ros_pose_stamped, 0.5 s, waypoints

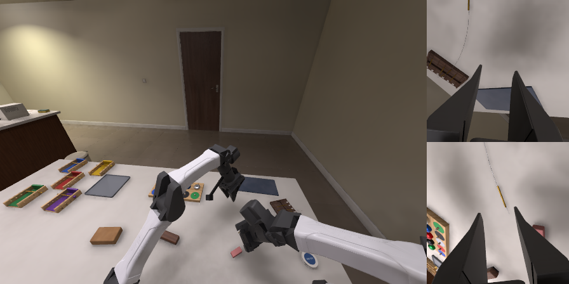R 284 -143 82, 45 24 -86, -75 -42 -51, 38. L 394 -50 119, 1 -41 -91, 72 63 -28, 37. Camera -69 5 672, 87 5 -48, 5 -100 0
right_pose: {position: {x: 0.2842, y: -0.1426, z: 0.0820}, orientation: {x: -0.832, y: 0.487, z: -0.139, w: 0.228}}
right_gripper: {position: 0.0378}
left_pose: {position: {x: 0.3942, y: -0.0496, z: 0.1193}, orientation: {x: 0.383, y: 0.899, z: -0.192, w: 0.088}}
left_gripper: {position: 0.0370}

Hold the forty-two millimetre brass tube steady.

finished: true
